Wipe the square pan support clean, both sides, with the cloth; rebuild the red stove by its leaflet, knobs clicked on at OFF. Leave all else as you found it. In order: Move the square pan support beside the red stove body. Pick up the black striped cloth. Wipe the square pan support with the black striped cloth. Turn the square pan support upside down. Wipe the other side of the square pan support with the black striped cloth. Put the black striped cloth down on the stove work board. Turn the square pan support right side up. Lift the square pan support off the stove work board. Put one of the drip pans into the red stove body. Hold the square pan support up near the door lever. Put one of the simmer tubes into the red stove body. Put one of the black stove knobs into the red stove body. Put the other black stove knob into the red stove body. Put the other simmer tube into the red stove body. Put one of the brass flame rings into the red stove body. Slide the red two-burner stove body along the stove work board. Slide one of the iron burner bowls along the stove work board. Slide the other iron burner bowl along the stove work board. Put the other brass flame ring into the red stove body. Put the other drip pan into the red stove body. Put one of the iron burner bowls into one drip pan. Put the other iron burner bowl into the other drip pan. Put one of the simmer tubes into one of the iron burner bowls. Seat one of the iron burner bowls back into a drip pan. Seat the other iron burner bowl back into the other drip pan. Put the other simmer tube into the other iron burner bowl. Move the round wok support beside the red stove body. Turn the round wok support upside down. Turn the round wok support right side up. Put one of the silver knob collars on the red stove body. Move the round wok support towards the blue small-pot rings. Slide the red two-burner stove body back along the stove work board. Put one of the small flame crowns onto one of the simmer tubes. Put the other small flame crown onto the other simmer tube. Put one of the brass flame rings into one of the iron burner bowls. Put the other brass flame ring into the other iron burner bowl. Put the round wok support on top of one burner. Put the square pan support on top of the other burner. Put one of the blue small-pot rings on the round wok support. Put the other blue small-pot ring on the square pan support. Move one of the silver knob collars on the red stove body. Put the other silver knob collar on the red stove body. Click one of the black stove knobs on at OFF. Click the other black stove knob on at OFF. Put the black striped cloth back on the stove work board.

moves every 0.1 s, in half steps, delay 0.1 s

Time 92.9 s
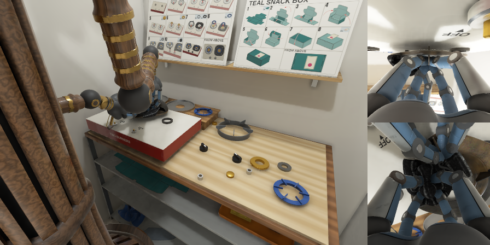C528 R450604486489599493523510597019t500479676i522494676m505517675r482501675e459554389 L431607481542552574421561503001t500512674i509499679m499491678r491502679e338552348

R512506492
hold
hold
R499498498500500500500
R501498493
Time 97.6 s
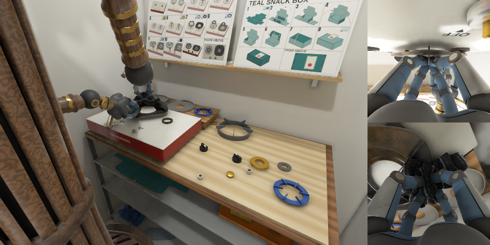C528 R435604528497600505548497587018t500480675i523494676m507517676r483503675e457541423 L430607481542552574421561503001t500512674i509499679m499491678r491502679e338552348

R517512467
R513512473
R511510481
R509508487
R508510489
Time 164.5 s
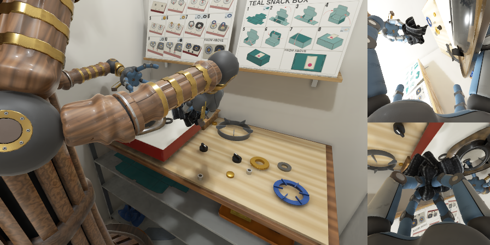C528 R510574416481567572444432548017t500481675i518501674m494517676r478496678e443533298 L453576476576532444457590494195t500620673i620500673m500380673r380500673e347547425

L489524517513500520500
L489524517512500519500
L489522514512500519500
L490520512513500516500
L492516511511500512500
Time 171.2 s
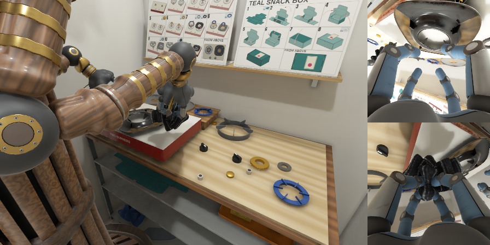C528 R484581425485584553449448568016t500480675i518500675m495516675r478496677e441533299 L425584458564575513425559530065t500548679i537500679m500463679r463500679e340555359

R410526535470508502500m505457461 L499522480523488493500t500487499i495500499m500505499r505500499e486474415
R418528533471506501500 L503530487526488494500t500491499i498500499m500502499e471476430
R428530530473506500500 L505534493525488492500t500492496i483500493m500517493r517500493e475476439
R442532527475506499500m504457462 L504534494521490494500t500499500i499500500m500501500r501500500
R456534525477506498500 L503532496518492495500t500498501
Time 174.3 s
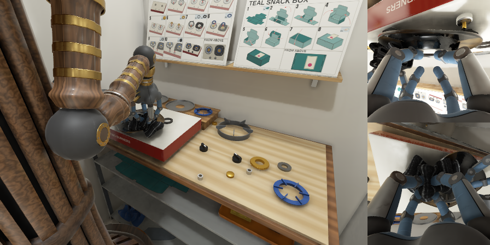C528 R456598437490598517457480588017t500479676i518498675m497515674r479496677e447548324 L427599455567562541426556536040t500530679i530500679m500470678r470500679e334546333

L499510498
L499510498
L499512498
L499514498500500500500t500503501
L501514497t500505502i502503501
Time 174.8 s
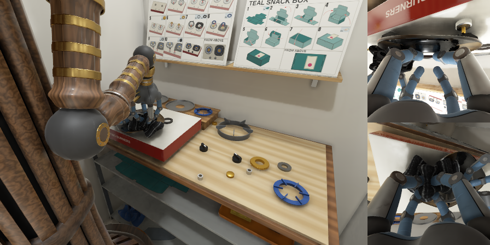C528 R455597437490598517457480588017t500479676i518498675m497515674r479496677e447548324 L426601455567562542426556536036t500526677i528498678m500470678r470500679e334546333

Li503504502
L501512497t500508504i505505502
Lt500509504i505506502
L500500500500500500500t500510504i506506502
L502500499t500511505i507507503
Lt500510504
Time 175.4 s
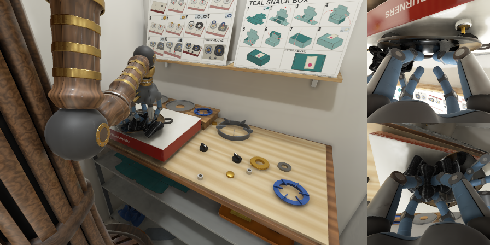C528 R455598437490598517457480588016t500479676i518498675m497515674r479496677e447548324 L426601455567561542426556537037t500528678i528499678m500470678r470500679e334546333

Lt500509504i507505502
Lt500509504i507504502
Lt500509504
Lt500509504i507503503
Li507503503
hold
Lt500509503i507503503
Lt500510503
Li508502503
hold
hold
hold
Li508501503
Li509501503
hold
hold
Lt500509504i509501503
hold
hold
Li509501503
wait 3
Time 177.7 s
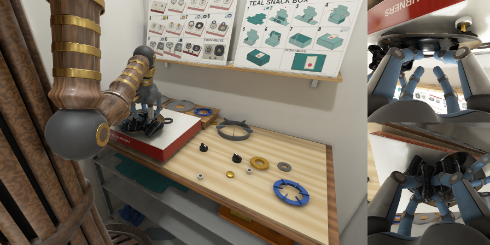C528 R455597437490598517457480588016t500479676i518498675m497515674r479496677e447548324 L427601455567561542426556537039t500530679i530500679m500470678r470500679e334546333

hold
hold
Lt500509503
hold
hold
hold
Li508501503
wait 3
Lt500508502
hold
hold
R498504501 L499510498498500501500
R499510503 Lt500501501i499501500m500503499r503500499
R499516503 L499512498t500496498i492501496m500508496r509500496
R500518504 Lt500492497i486501494m500513494r513500494
R497516504 L501508497
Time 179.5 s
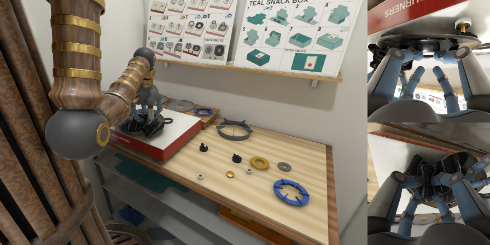C528 R455599438490598517457480588016t500479676i518498675m497515674r479496677e447549324 L426601455567562542425556537034t500527677i527499678m500473677r474500677e334546333

R499512503 Lt500506504i507500504m500493504r492500504
R498508501 Lt500510505i511500505
Lt500511505
Lt500511504i507501502
Lt500511504i507501502
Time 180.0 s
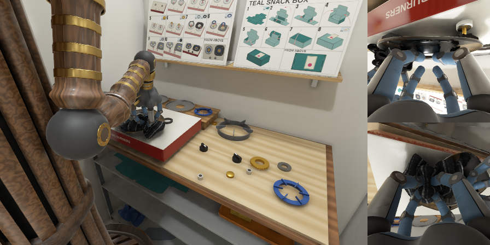C528 R455602438490598517457480588016t500479676i518498675m497515674r479496677e447549325 L427602455567561542426556537033t500525677i525499677m500472679r472500679e334546333

Lt500512505i508501503m500499500
Lt500512505
Lt500513505i508502503
Lt500513505i508502503
Lt500513505i509502503
Lt500514506
Li509502504
R495504498 Lt500514506i509503504
R488508495 Lt500515505
R481508489 Li509503503
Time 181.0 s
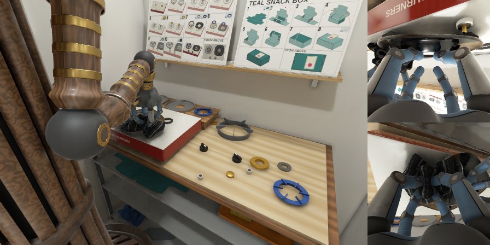C528 R455602438490598517457480588016t500479676i518498675m497515674r479496677e447548325 L427601455567561542426556537038t500528678i529499678m500470679r471500679e334546333

R475506486
R478506487 Lt500515505
R486508489499500503500
R504508498 Lt500515505
R521506510
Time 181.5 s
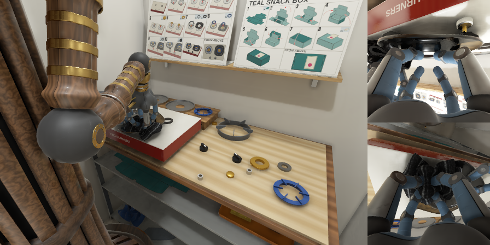C528 R451603435489598518457479588016t500479676i518498675m497515674r479496677e447547320 L427601455567561542426556537038t500529678i529500679m500470679r471500679e334546333

R534506518 Li509503503
R545508526 Lt500515505
R545506531
R544506534
R536506531 Li510503504
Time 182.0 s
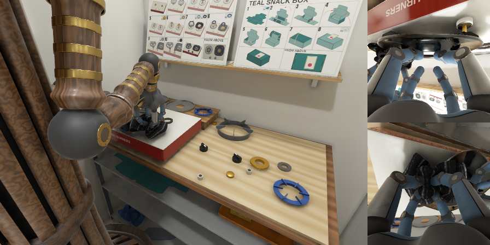C528 R459604440488598518457479588016t500479676i518498675m497515674r479496677e448549327 L427601455567561542426556537039t500529679i529500679m500470679r471500679e334546333

R528504528499502498500
R510506520
R490506507 Lt500514504
R472504494
R458506483 Li510503503
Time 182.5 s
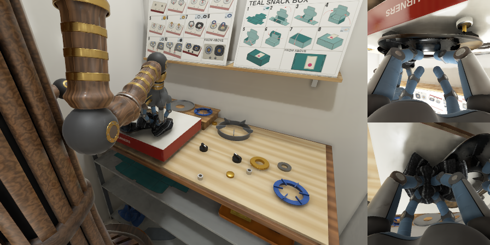C528 R465604445489598517457479588016t500479676i518498675m497515674r479496677e449552333 L427601455567561542426556537039t500529679i529500679m500470679r471500679e334546333

R450506476
R450506472 Lt500513504
R452508473
R456508475 Lt500512505
R470508481
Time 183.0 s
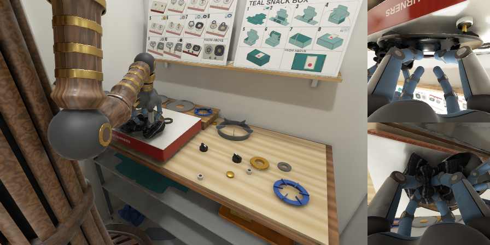C528 R454604438490598518457479588016t500479676i518498675m497515674r479496677e448548324 L427601455567561542426556537040t500530678i530500679m500470679r471500679e334546333

R490508489 Lt500511505
R510508502
R529508512
R543508523 Lt500511504i510504503
R546508528
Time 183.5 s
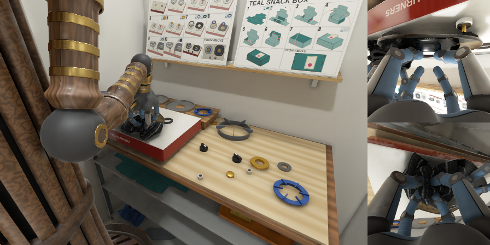C528 R453604437489598518457479588016t500479676i518498675m497515674r479496677e448548322 L427601455567561542426556537039t500529678i530499679m500470679r471500679e334546333

R546506533
R542506535 Li509505503
R532506528
R519506520
R505508509 Lt500510504
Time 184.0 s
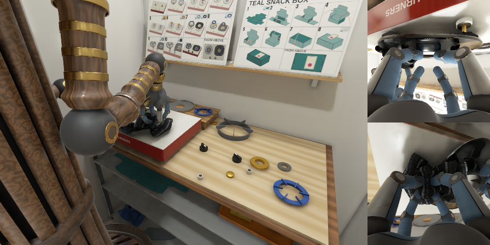C528 R464604444488598517457479588016t500479676i518498675m497515674r479496677e449551332 L427601455567561542426556537039t500529678i530499679m500470679r471500679e334546333

R491506500
R487506496
R484508495 Li509506504
hold
hold
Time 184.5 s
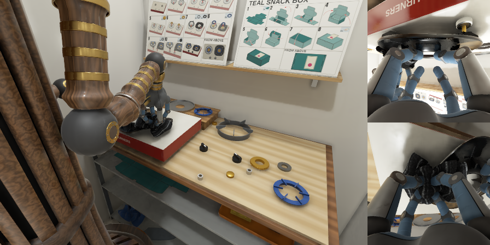C528 R463604444489598518457479588016t500479676i518498675m497515674r479496677e449551331 L427601455567561542426556537039t500529678i530499679m500470679r471500679e334546333

R494508501
hold
Lt500509503i509506503
hold
hold
hold
Lt500508504
hold
Lt500508503i509506502
Lt500508503
hold
hold
Li509507503
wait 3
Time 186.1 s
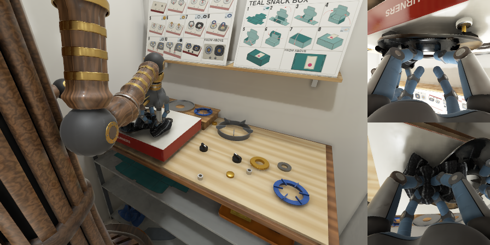C528 R463604443489598518457479588016t500479676i518498675m497515674r479496677e449551331 L427601455567561542425556536039t500529679i530499679m500470679r471500679e334546333

R500498504 Lt500508503
R504496507
R509492513 Li509508503
R514484520496500500500
R519480533492500497500
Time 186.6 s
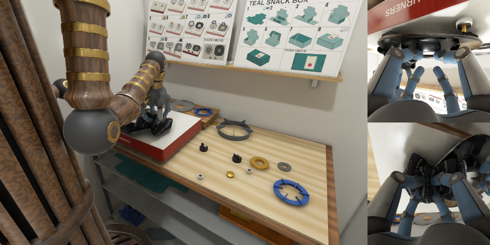C528 R464602445489598517457480588016t500479676i518498675m497515674r479496677e450552333 L427601455567561542426556536039t500529678i530499679m500470679r471500679e334546333

R523480545487500497500
R521486554483500497500 Li508508503
R518494561480500497500t500533475
R510498564480500497500
R503500563482500496500
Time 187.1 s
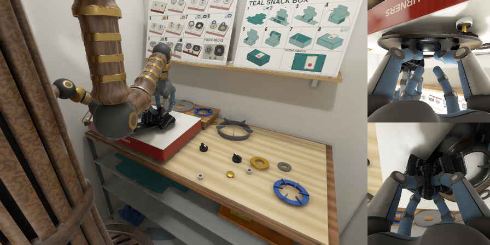C528 R470599458491599504456492590016t500479676i518498675m497515674r479496677e454556354 L427601455567561542426556536039t500529678i530499679m500470679r471500679e334546333

R495502561487500496500 Li508509503
R485504559492500497500
R480508553
R478510545
R480512535
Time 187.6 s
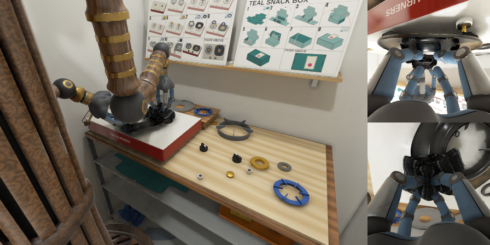C528 R467600474493600496456500590016t500479676i518498675m497514674r479496677e457556376 L427601455567561542426556536039t500529678i530499679m500470679r471500679e334546333

R484512526
R489510514
R492508506
hold
Li508510503
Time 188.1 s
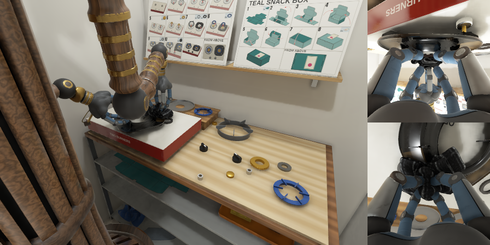C528 R464602479493600496456500590016t500479676i518498675m497514674r479496677e457556381 L427601455567561542426556536039t500529678i530499679m500470679r471500679e334546333

hold
R498504501
R499504498 Lt500507503
R502506495
R505508488498502501500
R511508477
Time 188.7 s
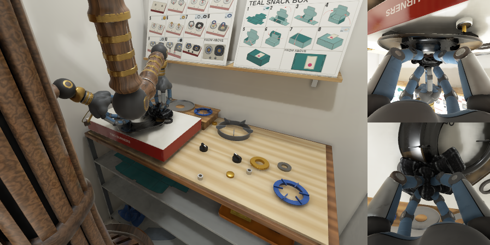C528 R465603479493600496455500590016t500479676i518498675m497514674r479496677e457556381 L427601455567561542426556536039t500529678i530500679m500470679r471500679e334546333

R518508464
R521508458
R520508460
R515508477
R507508496 Li507510502
